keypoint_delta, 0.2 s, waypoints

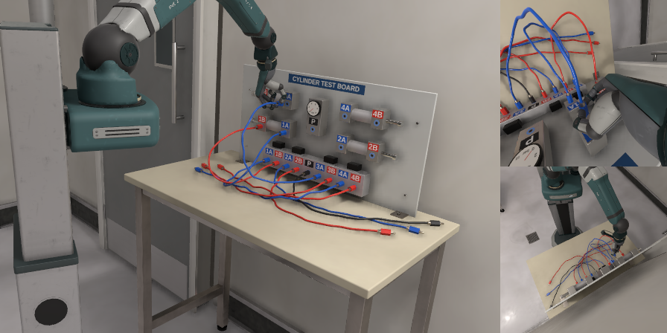R 118 283 1555, 72 69 4, -64 64 43, 4, tips 17 33 107, 18 59 109, 6 45 61. Base. Camera 1396, 2 31 95, 100 -5 0

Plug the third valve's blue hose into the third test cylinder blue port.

R500500500497503502503497498t501510495i503487492m500500501 B500500500
